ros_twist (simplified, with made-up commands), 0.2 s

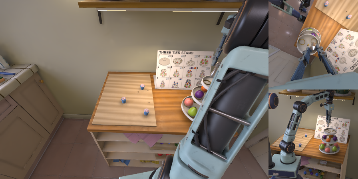R 401 -339 365, 0 1 -100, 84 55 1, 27. Base. Camera 2 122 620, 73 -11 -67, -15 -99 0

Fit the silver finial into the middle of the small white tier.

twist: {linear: {x: -0.087, y: -0.086, z: -0.046}, angular: {x: 0.00, y: 0.00, z: 0.00}}
gripper: {position: 0.000}
cmd_vel: {linear: {x: 0.000, y: 0.000}, angular: {z: 0.00}}
